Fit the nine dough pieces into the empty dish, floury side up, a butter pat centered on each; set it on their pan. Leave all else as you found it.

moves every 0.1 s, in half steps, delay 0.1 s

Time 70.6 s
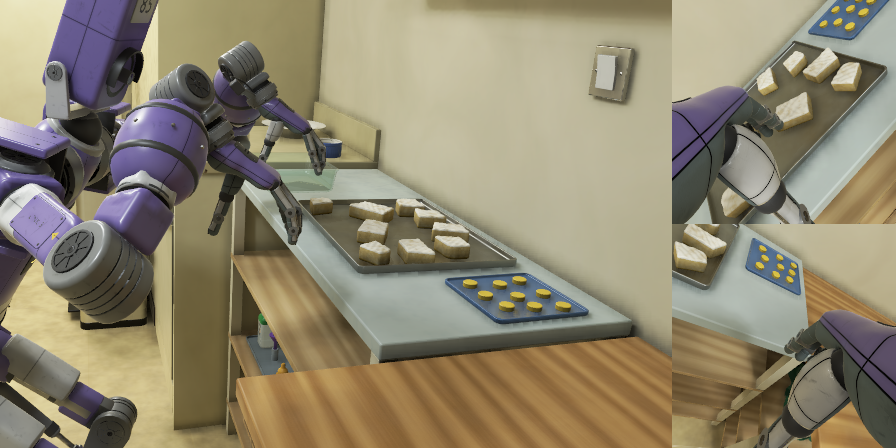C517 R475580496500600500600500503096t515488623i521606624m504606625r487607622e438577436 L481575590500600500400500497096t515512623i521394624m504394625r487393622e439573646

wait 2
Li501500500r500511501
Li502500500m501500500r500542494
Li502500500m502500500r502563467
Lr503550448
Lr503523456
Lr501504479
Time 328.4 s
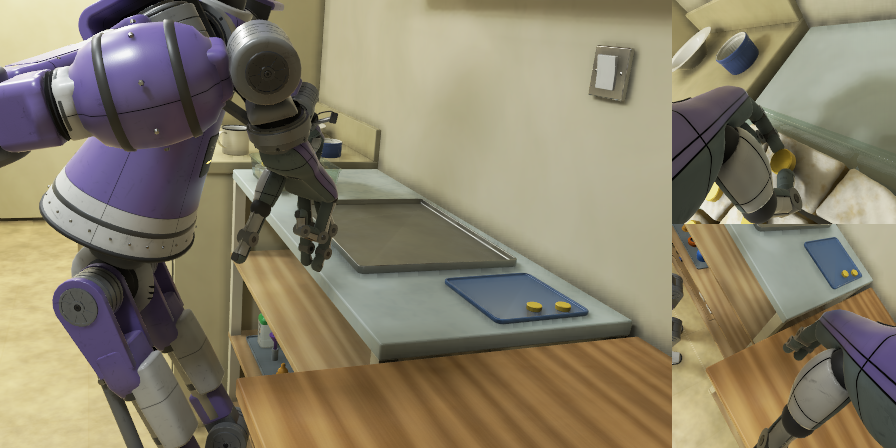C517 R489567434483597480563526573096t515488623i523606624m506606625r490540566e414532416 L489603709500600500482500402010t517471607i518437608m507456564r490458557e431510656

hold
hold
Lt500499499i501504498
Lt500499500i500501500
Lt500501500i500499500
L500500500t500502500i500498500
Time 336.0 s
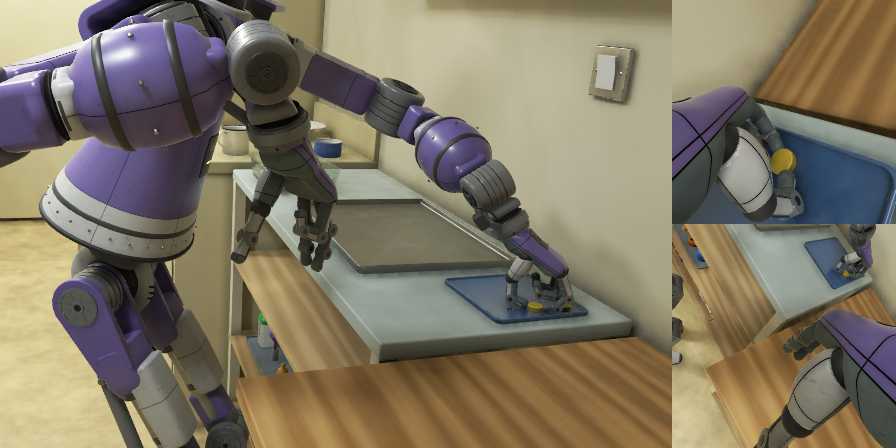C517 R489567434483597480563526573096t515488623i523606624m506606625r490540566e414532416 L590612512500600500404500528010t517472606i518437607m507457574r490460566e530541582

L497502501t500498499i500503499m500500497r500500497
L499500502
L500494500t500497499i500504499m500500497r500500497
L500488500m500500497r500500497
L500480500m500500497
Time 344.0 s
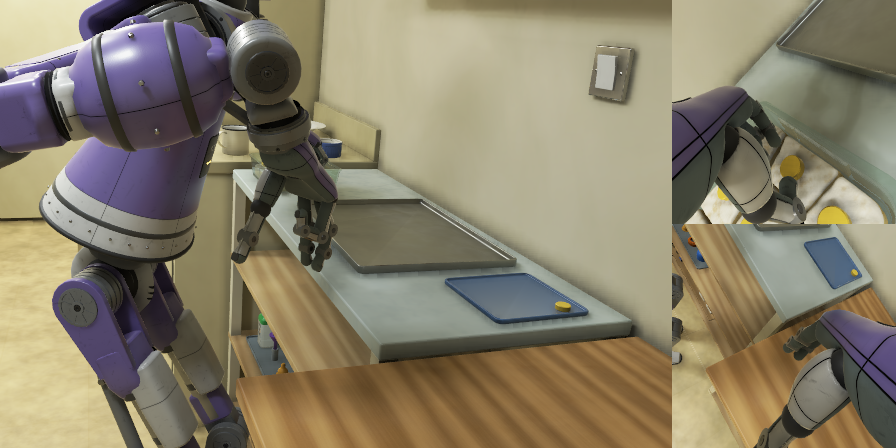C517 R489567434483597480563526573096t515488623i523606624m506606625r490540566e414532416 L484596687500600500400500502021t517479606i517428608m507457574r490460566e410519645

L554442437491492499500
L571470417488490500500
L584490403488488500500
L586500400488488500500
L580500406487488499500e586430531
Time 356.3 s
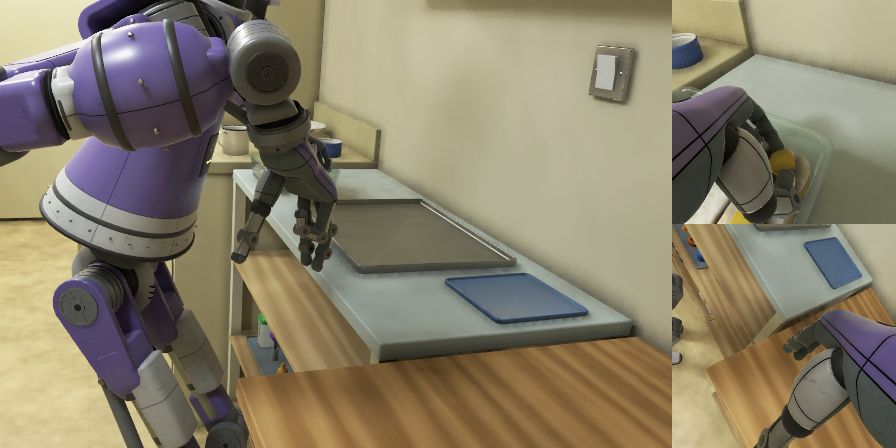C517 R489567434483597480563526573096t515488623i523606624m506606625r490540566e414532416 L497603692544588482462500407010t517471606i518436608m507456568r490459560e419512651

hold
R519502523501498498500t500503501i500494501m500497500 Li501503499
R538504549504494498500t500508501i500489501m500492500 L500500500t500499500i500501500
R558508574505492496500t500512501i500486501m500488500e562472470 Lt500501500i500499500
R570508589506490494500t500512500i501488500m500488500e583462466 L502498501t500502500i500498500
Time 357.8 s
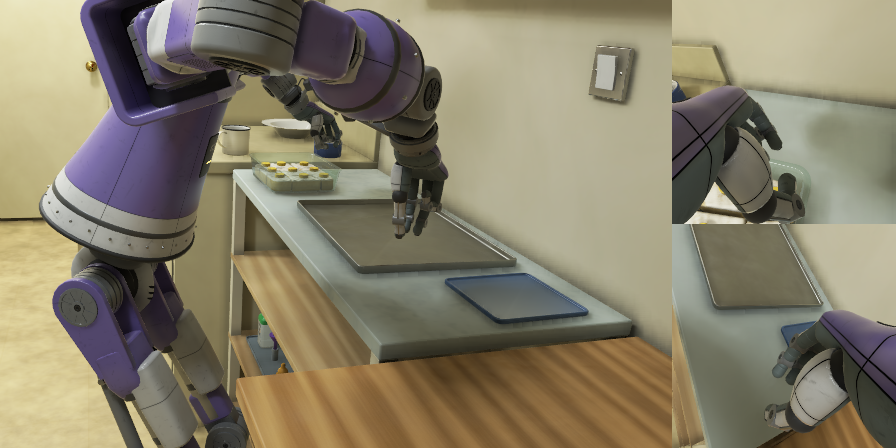C517 R535574498496600493545508589028t515525624i524566626m506568625r490540566e491502422 L502583687534591477438503422016t517475606i517431608m507457573r490460564e424492649

R551512617513486494500t501512497i499494498m500494498r500500498e592508576 L528500468510548503500m500500501
R546512618514484492500t500502500i500499500m500499500r500500499e583514580 L528500468511548502500
R536514622514484492500t500506499i499498500m500497500r500500499e573522581 L527500467512548500500
R529516627516482493500t499495502i500504501m501503501r500500501e566530584 L530498466512550500500
R516516629517482494500e556534585 L528498468511548497500
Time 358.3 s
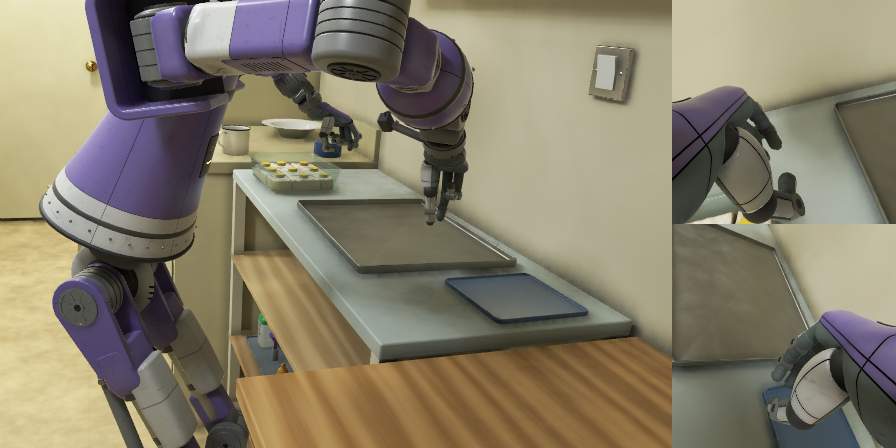C517 R546577527501600503533497594018t515531623i523563625m506564625r490540565e509505439 L508584679521594474411507454016t517475606i517431607m506457574r490460566e428494652

R502518625516482496500e547540584 L528500465511548497500e514522511
R488516628517480494500t500498500m500501500e540540585 L528500465511548497500
R479518625517480494500 L527502467509548496500
R469522621516482496500 L528498465509548493500
R465524612514482497500 L528498465509548493500
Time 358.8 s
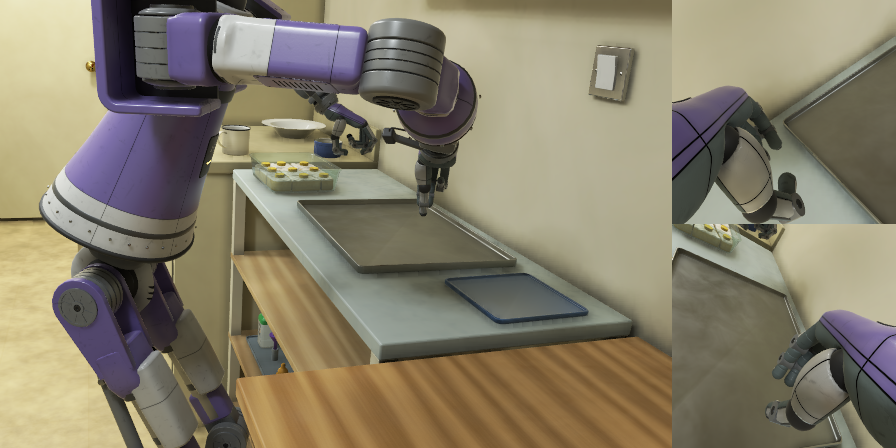C517 R544582566502598519513481597024t515527624i523566625m507566625r490540566e523518467 L516584669511596476401513504016t517475606i517431607m506457574r490460566e435500655

R470524585508486498500e510532569 L527500467509548493500
R479518555503490499500 L527500467510548492500
R490512529 L526500464508548491500
R497504510 L526500464506548490500
L528500465506548490500
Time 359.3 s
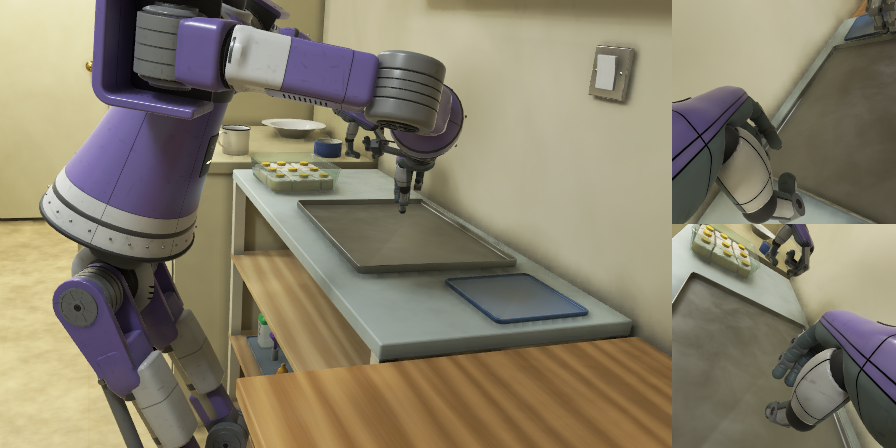C517 R538587583500597524504476597024t515527624i523566625m507566625r490540566e524524479 L523584659509598480414518548016t517475606i517431607m506457574r490460566e443505658

L527500467503546490500
L527500467503546490500
L524500468503546490500
L525502466502548489500
L528504465501548491500
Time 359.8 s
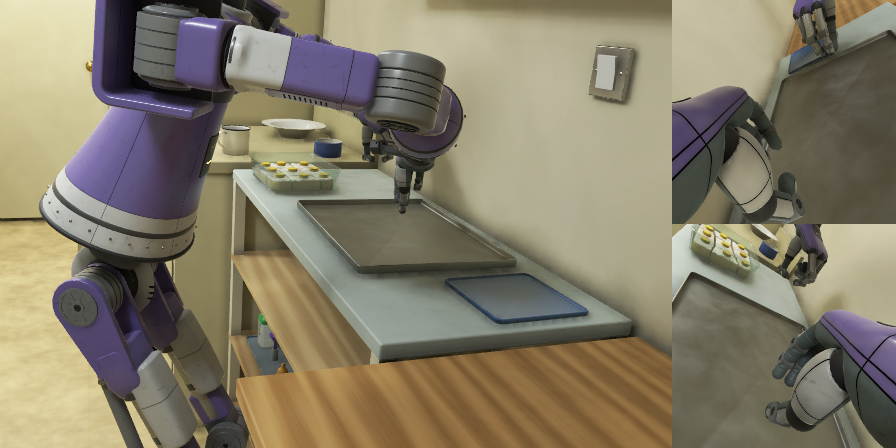C517 R538587583501597524504476597024t515527624i523566625m507566625r490540566e524523478 L530583651509597480445522581016t517475606i517431607m506457574r490460566e456511660

L530508466499550495500
L528510468499548497500
L530512466501550498500
L526512469500546500500
L521510473500536500500
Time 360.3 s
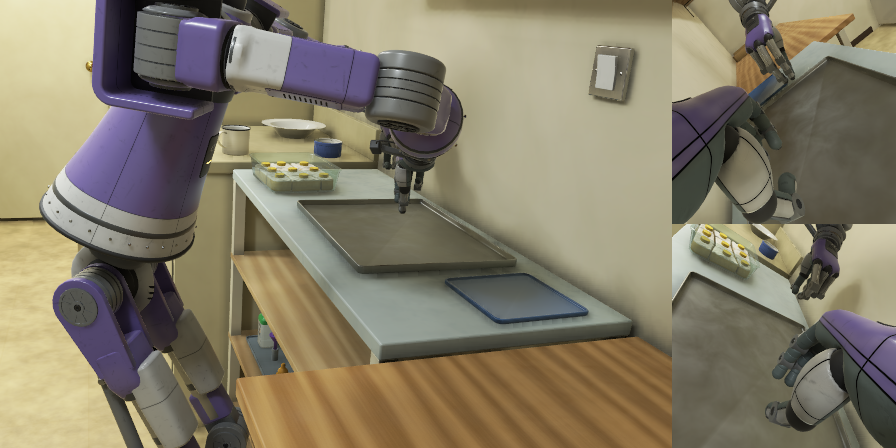C517 R538587583501597524504476597024t515527624i523566625m507566625r490540566e524523478 L538586641503597476488524596016t517475606i517431607m506457574r490460566e475520657

L515508483502524501500
L507504492502512501500
L502500497500504500500
hold
L500500500
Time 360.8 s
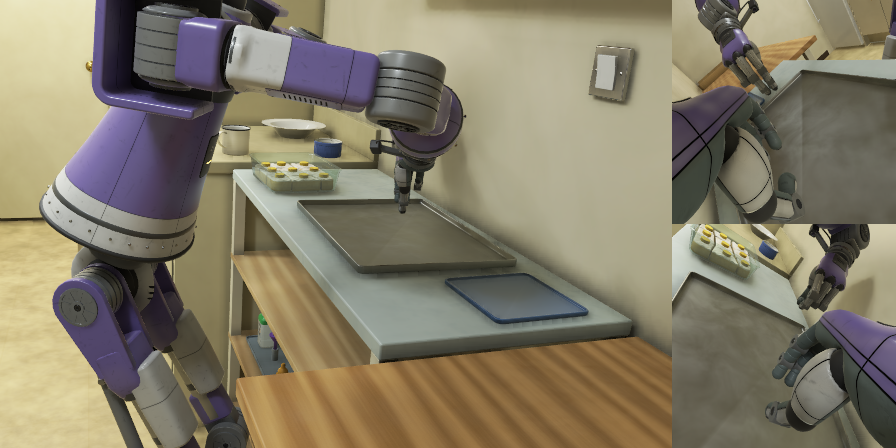C517 R538587583501597524504476597024t515527624i523566625m507566625r490540566e524523478 L540587638499597476504524597016t517475606i517431607m506457574r490460566e480522656

hold
Lt500502504i500497506m500500504
Lt500512514i501485515m499495523
Lt502525517i502473516m498471544
Lt501532512i506473510m497448544
Lt498524504i506480502m501444526
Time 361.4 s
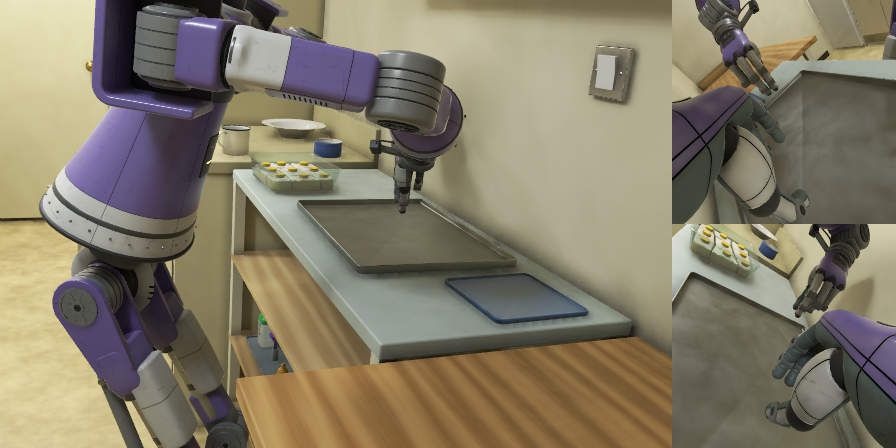C517 R538587582501597524504476597024t515527624i523566625m507566625r490540566e524523478 L540587638499597476504524597067t519499624i519403625m503431619r490460566e480522656

Lt497512499m503466506
Lt497504499i502497499m502484500
hold
hold
B499503503
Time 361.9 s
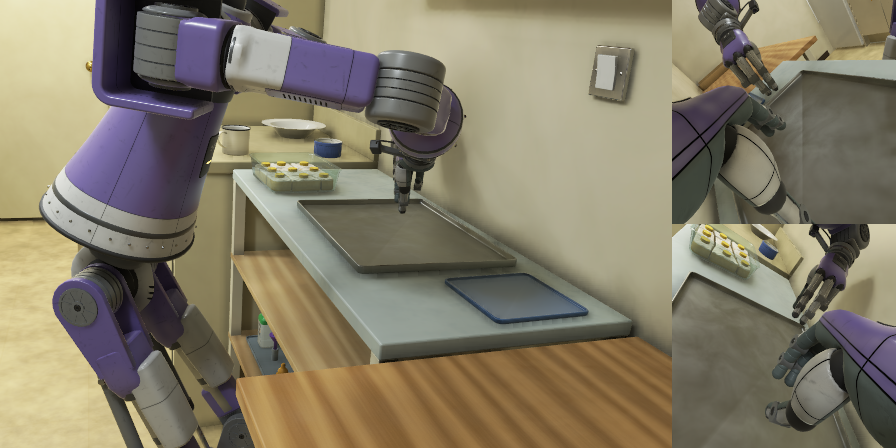C517 R538587582501597524504476597024t515527624i523566625m507566625r490540566e524523478 L540587638499597476504524597096t515512623i524397625m506394626r490460566e480522656

B498507507
B497512512
B496516517
B495521522
B494525526
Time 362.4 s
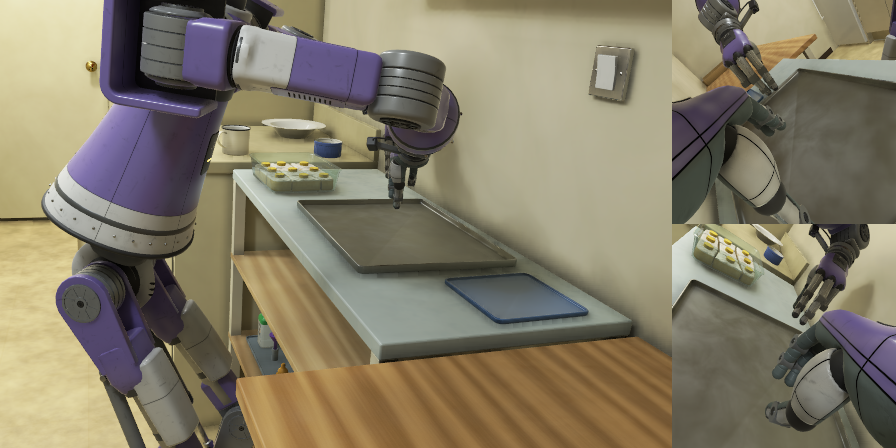C517 R534587594499597524499476597024t515527624i523566625m507566625r490540566e526523490 L534587650500597476499524597096t515512623i524397625m506394626r490460566e473522665

B493528529
B492531532
B491533534
B490536536
B490536537
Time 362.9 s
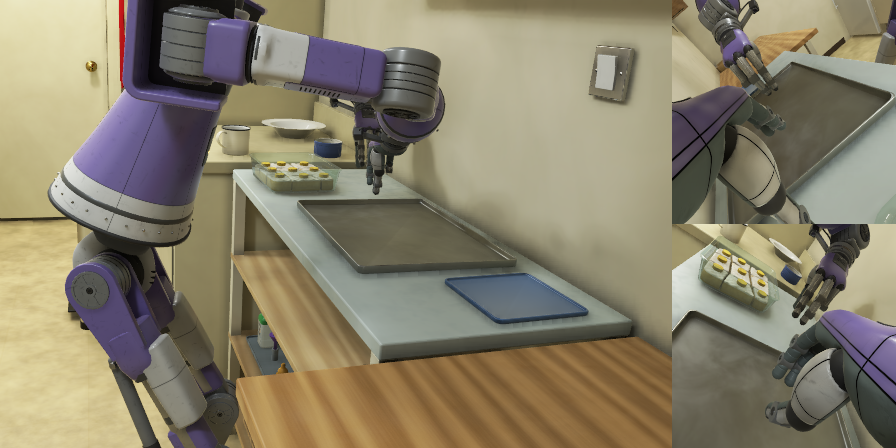C517 R524587620497597524488476596024t515527624i523566625m507566625r490540566e527523512 L518587675503597476488524596096t515512623i524397625m506394626r490460566e458522681

B490537538
B490537539
B490535537
B491534536
B492532533
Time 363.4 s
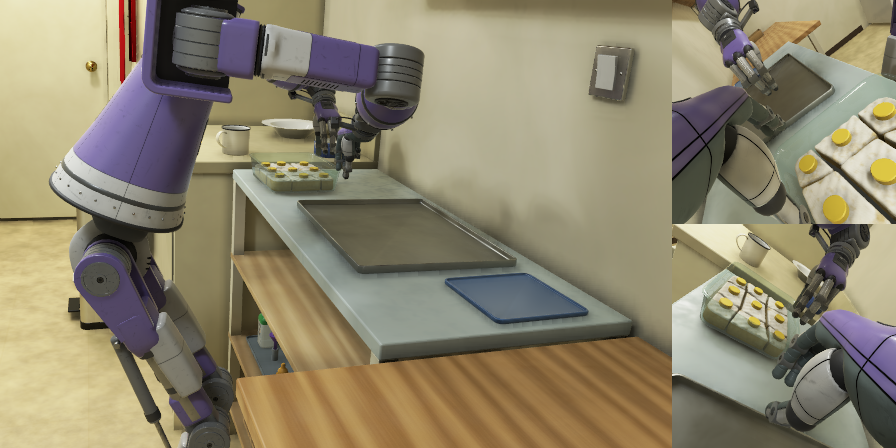C517 R505587654493597523473476593024t515527624i523566625m507566625r490540566e525523551 L490587708507597477473524593096t515512623i524397625m506394626r490460566e427522706

B492530530
B493527528
B494523524
B495518519
B496514515
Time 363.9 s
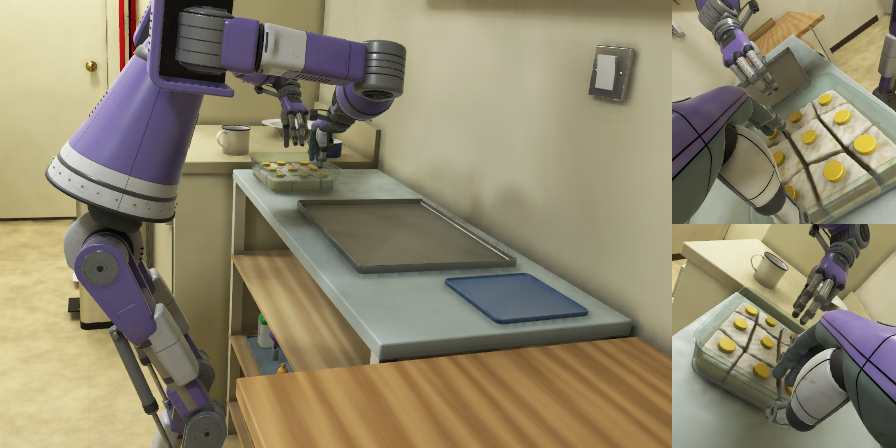C517 R490587674491597522464476590024t515527624i523566625m507566625r490540566e520523573 L470587726509597477464524590096t515512623i524397625m506394626r490460566e408522717

B498510510
B499506505
hold
hold
hold
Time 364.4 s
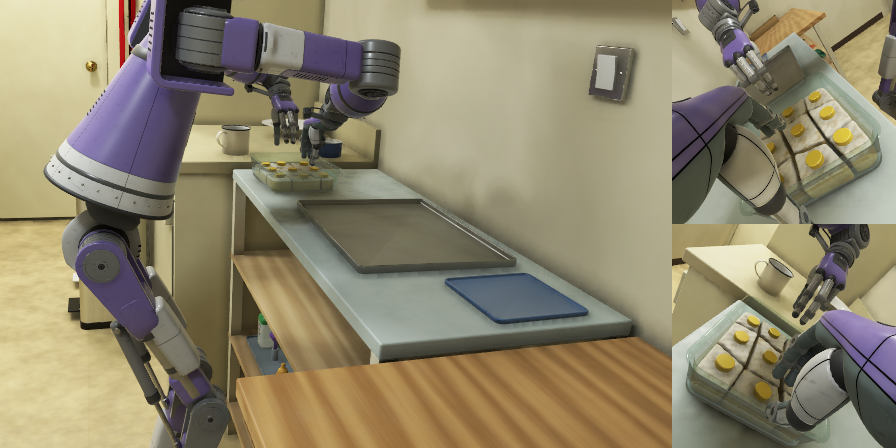C517 R487587678491597522463476590024t515527624i523566625m507566625r490540566e519523578 L466587729509597478462524589096t515512623i524397625m506394626r490460566e404522720

hold
hold
L493502489505490503500t500493501i500502500m500503499
L486504473509480505500t500487501i500508500m500509499
L479504464511474504500t500485501i500510500m500511500
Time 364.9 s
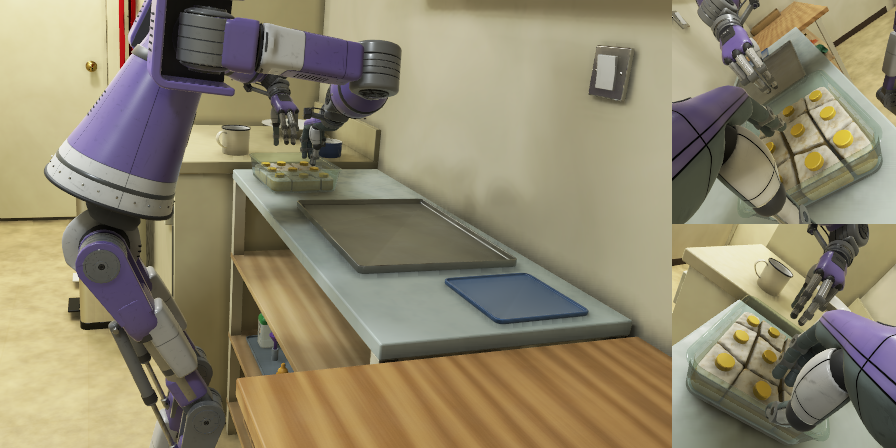C517 R487587678490597522463476590024t515527624i523566625m507566625r490540566e519523577 L465588726509598482456520587091t515505624i523401626m506398625r490460566e398520719

L478504466513474505500t500487500m500513500
L480504467512474507500t500488500i500508499m500513500
L481506465509474508500t500486500i500511500m500512500
L482506464509474508500t500485500i500511500m500512500
L483504466509474508500t500488500i500512500m500512500
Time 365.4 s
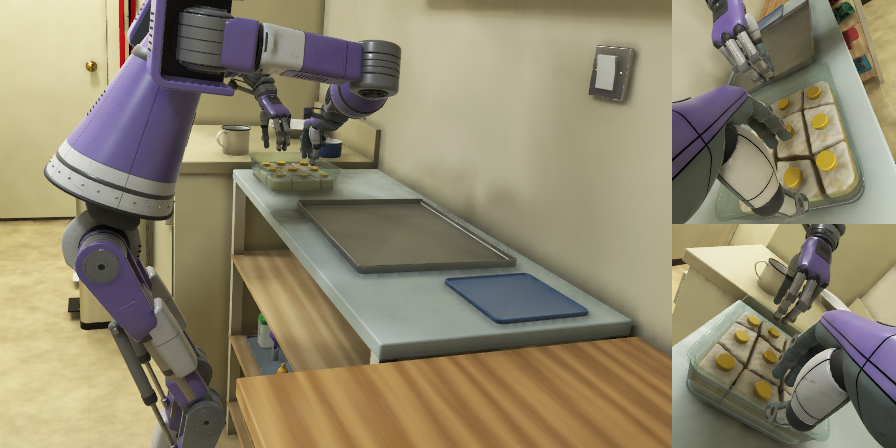C517 R487587678490597522463476590024t515527624i523566625m507566625r490540566e519524577 L459589718505600495434507575051t515483624i523417626m506417625r490460566e383512715

L484504469508476507500t500491500i500512500m500512500
L486504473508480507500t500499500i500511500m500510500
L492502486504488505500t500498500i500505500m500505500
L498500496m500501500
L500500500t500493499i500502499m500502499r500500498
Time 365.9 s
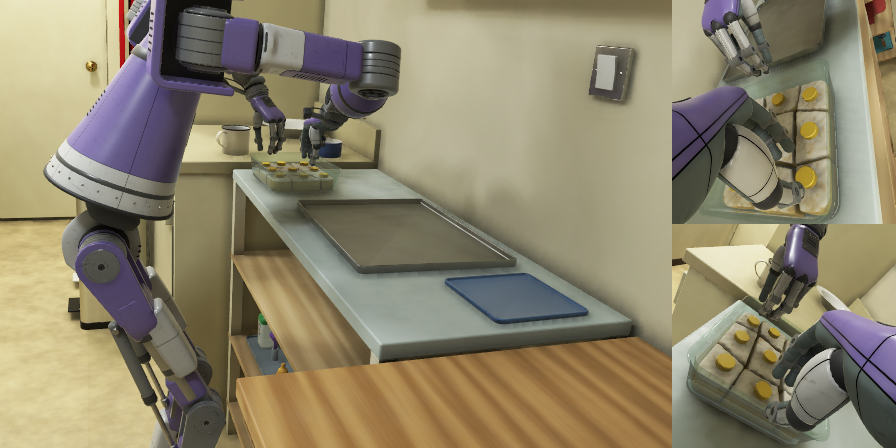C517 R487587678490597522463476590024t515527624i523566625m507566625r490540566e519523577 L456590712500600500424500565031t515476625i523430626m506430625r490460566e378507712

Lt500500499i500501500m500501500r500500501
Lt500497499i500503499m500503499r500500499
Lt500502500i500500501m500500501r500500501
L501500498t500501501
Lr500500501
hold
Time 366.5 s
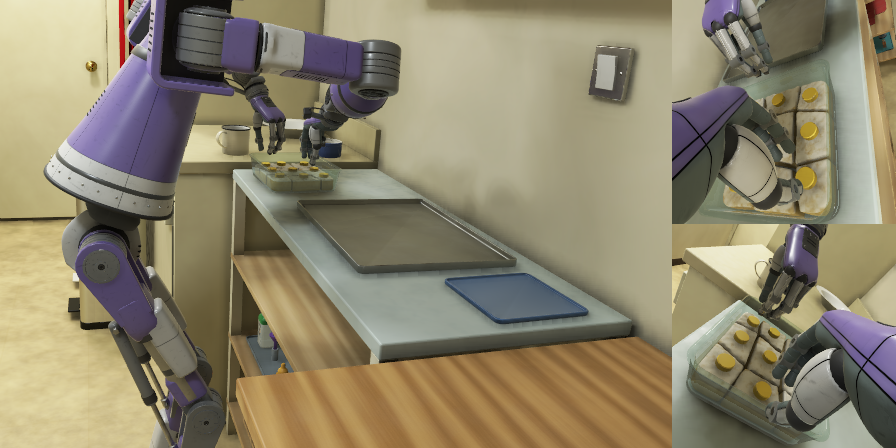C517 R487587678490597522463476590024t515527624i523566625m507566625r490540566e519523577 L456590712500600500424500565028t515475625i523432625m506431626r490460566e378508712

Li500500499
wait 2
L501514498
L502530497
L501534498
L500530500
L500524500
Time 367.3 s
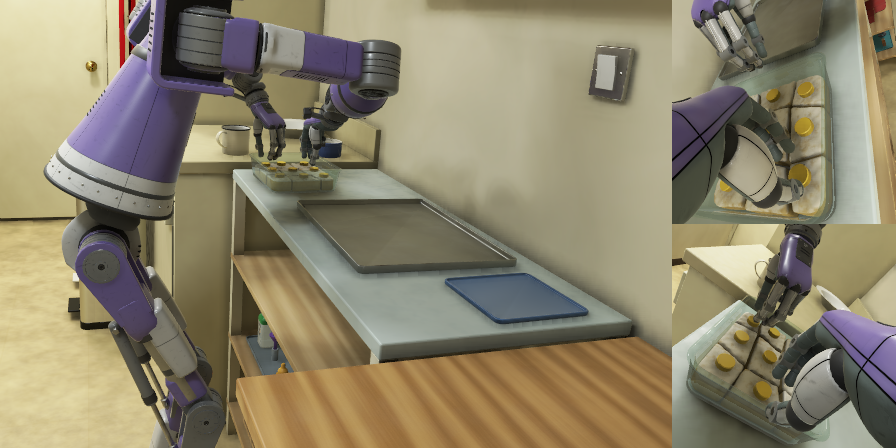C517 R487587678490597522463476590024t515527624i523566625m507566625r490540566e519523577 L456596712500600500424500565028t515475625i523431625m506431626r490460566e381509713

L500518500
L496510502
L492504505
L490500505
L491500504
